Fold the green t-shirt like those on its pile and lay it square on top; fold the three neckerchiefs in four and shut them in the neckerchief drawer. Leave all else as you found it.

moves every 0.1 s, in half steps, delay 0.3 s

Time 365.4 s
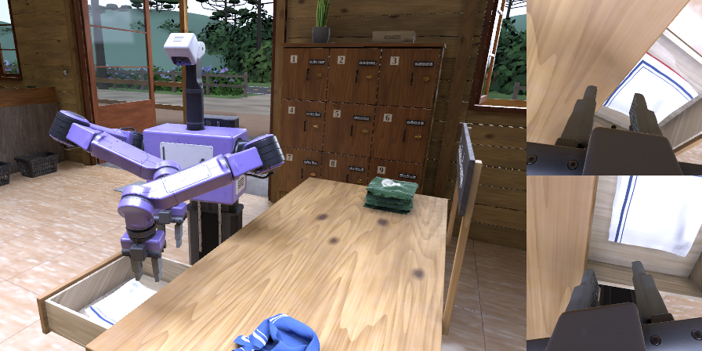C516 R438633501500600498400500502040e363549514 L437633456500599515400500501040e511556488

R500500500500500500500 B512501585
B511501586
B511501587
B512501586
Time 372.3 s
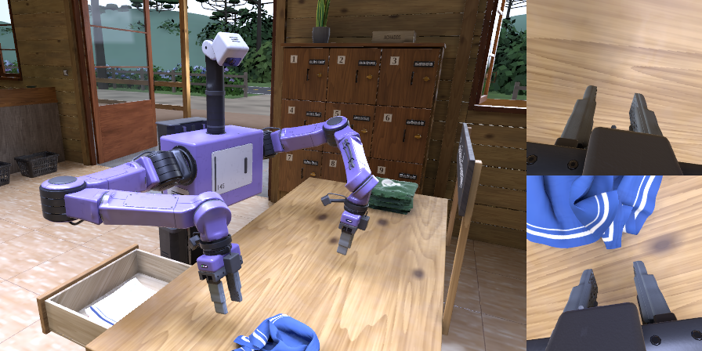C516 R485631427520597487444500417043e390575445 L565633501486599507455500411040e569556578

R476512491530518468497
R476512491531518466500
R478512490531518466500
R478512490530518468500
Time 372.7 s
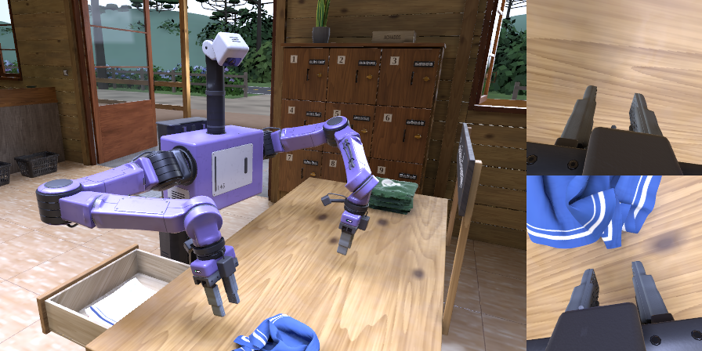C516 R483632426528596493441511420040e386578448 L565633501486599507455500411040e569556578

R478510490530518468496
R476510489532520469500
R478510490533518467500
R485516489534516469500
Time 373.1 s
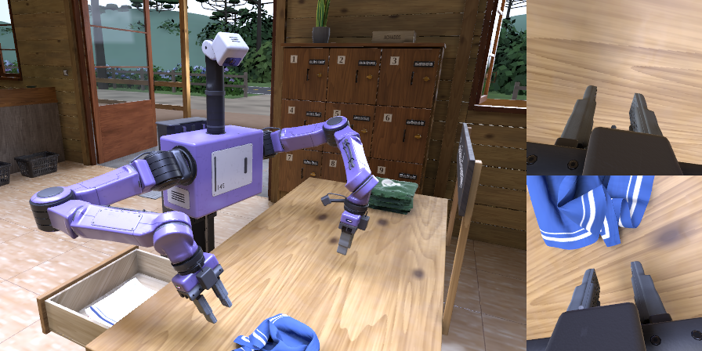C516 R479634425547588506438538432034e376587458 L565633501486599507455500411040e569556578

R496520489537512473500
R504524491539508474500
R509526491539506474497
R509526489539508474500
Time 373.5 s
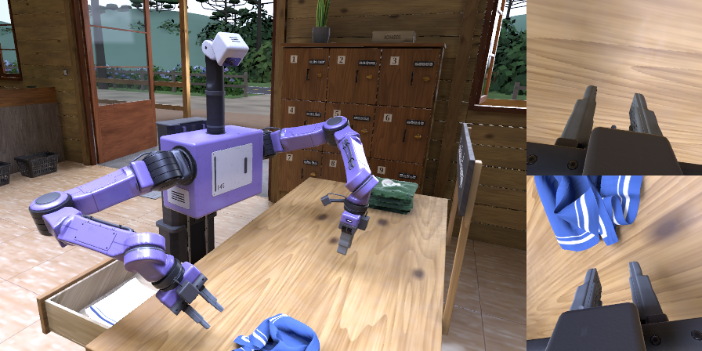C516 R476636423562577515440558445034e373592463 L565633501486599507455500411040e569556578

R508528488538508475500
R508526488538508475500
R508524488535506476500
R504518491525506483500
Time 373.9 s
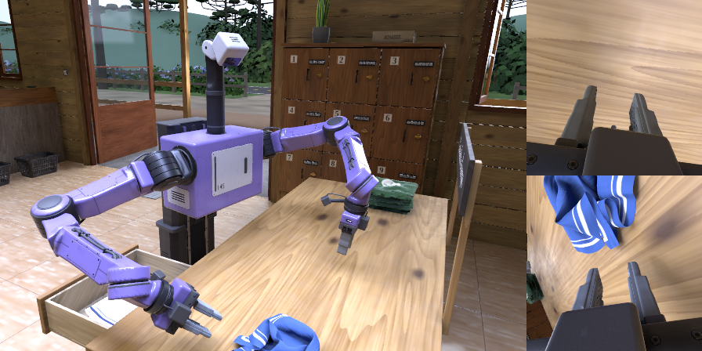C516 R477640422574561528450579464031e375593461 L565633501487599507455500411040e569556578

hold
R501504498506502496500
hold
hold
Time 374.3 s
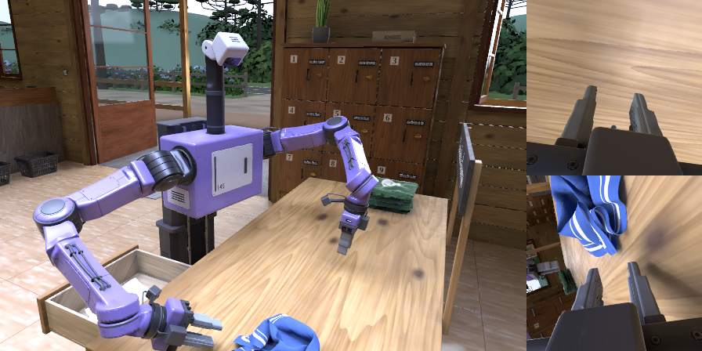C516 R478644420582545535459589481031e377594459 L565633501487599507455500411040e569556578

hold
hold
R511486501495502511500
R522474501489504524504
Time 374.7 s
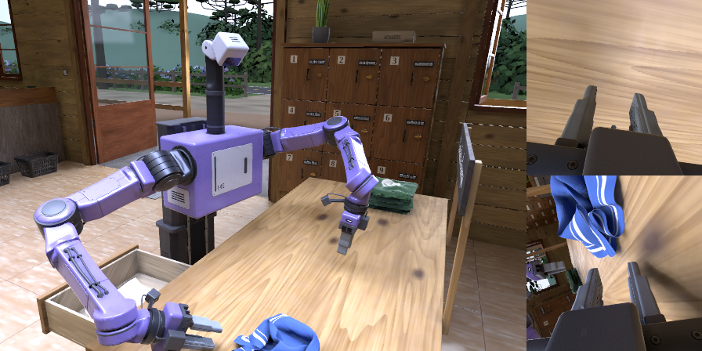C516 R478644420582544536460590482031e378594458 L565633501486599507455500411040e569556578

R530462501483506532500
R532460502481508536505
R533458500481508536500
R533458500481508536503
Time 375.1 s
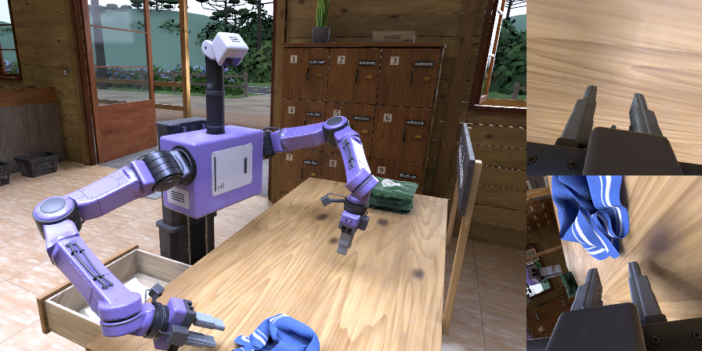C516 R480641420578553532451585479035e378591457 L565633501487599507455500411040e569556578

R533458500481508536500
R533460500483508536500
R535468501486512535500
R539480500490516537500
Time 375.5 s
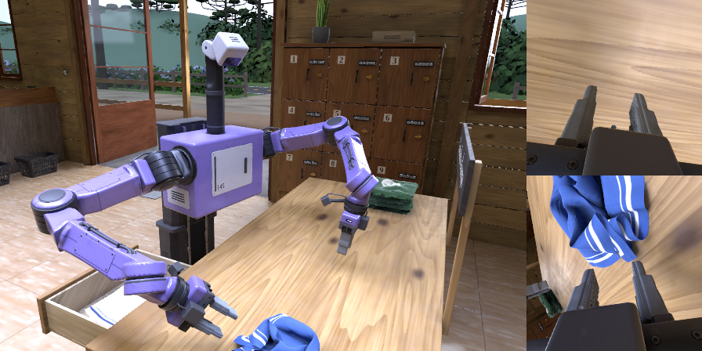C516 R485635419567571523434570474041e380585454 L565633501487599507455500411040e569556578

R541490501492518536500
R542496504494520537500
R542496504494520537500
R542496504494520537500
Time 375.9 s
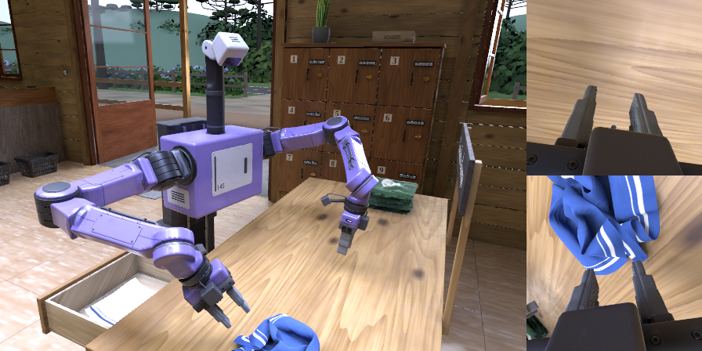C516 R491631419552584514419554476041e387578447 L565633501487599507455500411040e569556578

R540494503494520537500
R540494503494520537500
R540494503494520537500
R540498505495518535500
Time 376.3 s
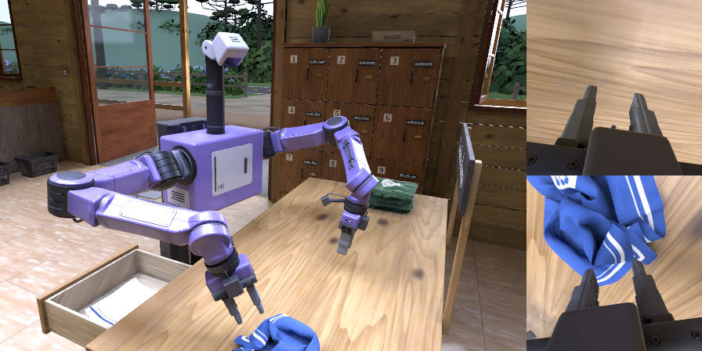C516 R497630420537593507409537483041e396571442 L565633501487599507455500411040e569556578

R529510504493514530500
R518526504492510523500
R510538502491508520500
R506544501490506517500
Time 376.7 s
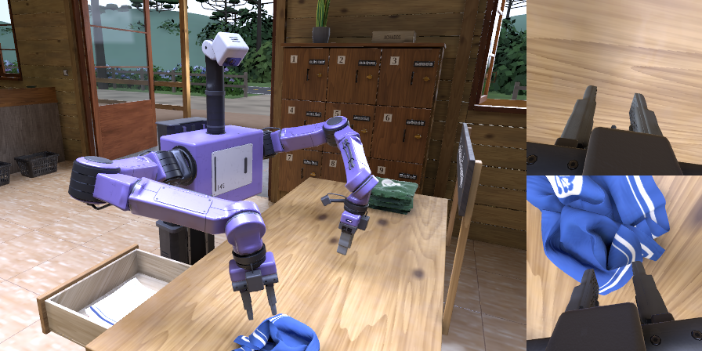C516 R504630420515599501401515493041e416559437 L565633501487599507455500411040e569556578

R504546500491504516500
R504544500491504516500
R504532502
R502520501
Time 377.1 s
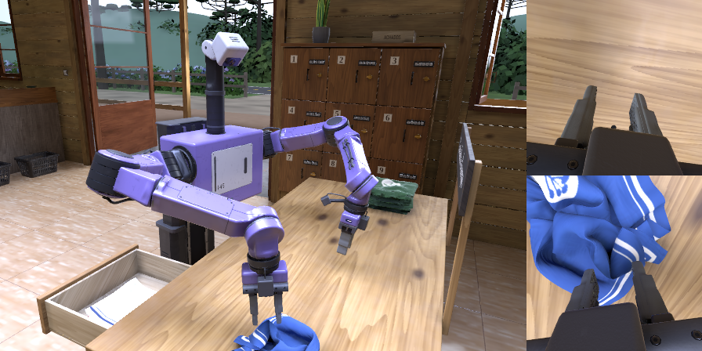C516 R506636421506600496400506496041e423557437 L565633501487599507455500411040e569556578

R500510500497500501500
hold
hold
R500500500500500500490
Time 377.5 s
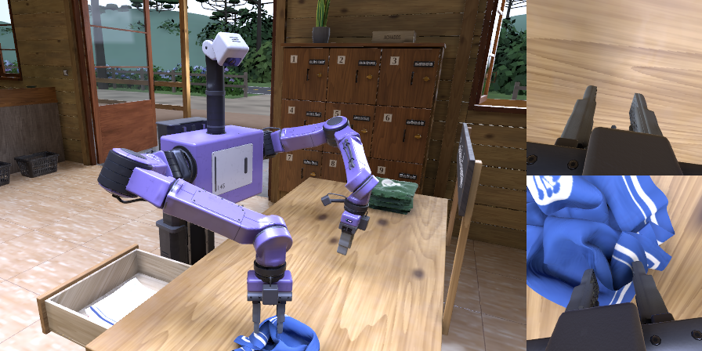C516 R506641421500600493400500497041e429556437 L565633501486599507455500411040e569556578

R500500500500500500490
R500498500500500500490
R499500502500500500490
R499498502500500500490
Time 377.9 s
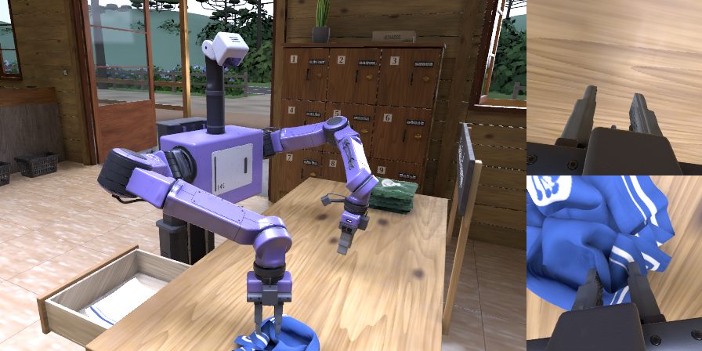C516 R506641420500600493400500497031e429556437 L565633501486599507455500411040e569556578

R500500500500500500490e496506498
R500500500500500500494
R500500500500500500495
hold
